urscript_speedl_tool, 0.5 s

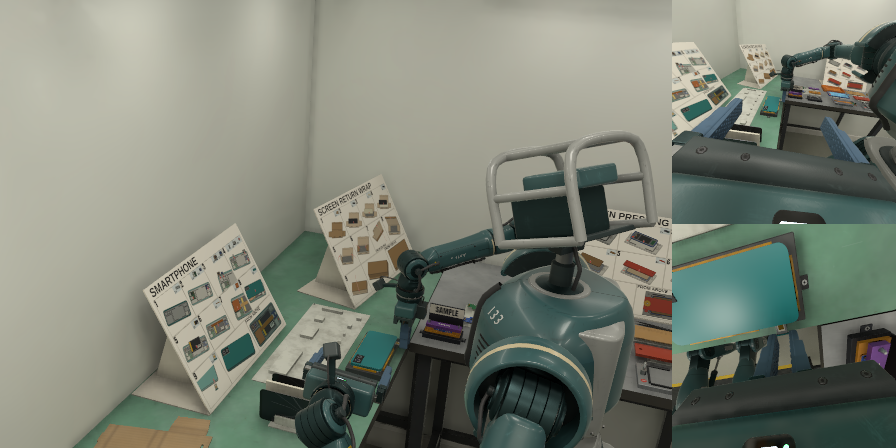R 225 904 1545, 1 100 0, 31 0 95, 16. L 72 681 1076, 27 10 96, 96 10 -28, 110. Base. Camera 936, 2 36 93, 100 -6 0

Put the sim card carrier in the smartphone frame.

speedl(in_tool([0.014, 0.000, 0.000, 0.00, 0.00, 0.00]), a=5) # right
rq_move(183) # right
speedl(in_tool([0.000, 0.000, 0.000, 0.00, 0.00, 0.00]), a=5) # left
rq_move(0) # left
set_base([0.000, 0.000, 0.000])
